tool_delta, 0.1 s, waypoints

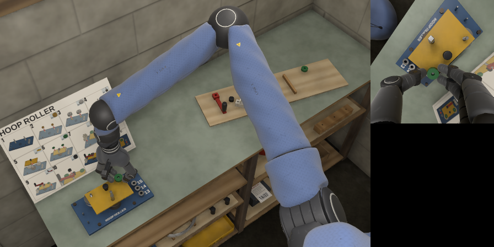R -254 1323 805, 0 100 0, -96 0 28, 24, tips 0 -25 177, 15 22 178, -15 23 178. Base. Camera 1407, -1 79 62, 100 2 0

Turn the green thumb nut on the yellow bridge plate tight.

R498501498501500410506t500497500i500503500m500503500 B500500499
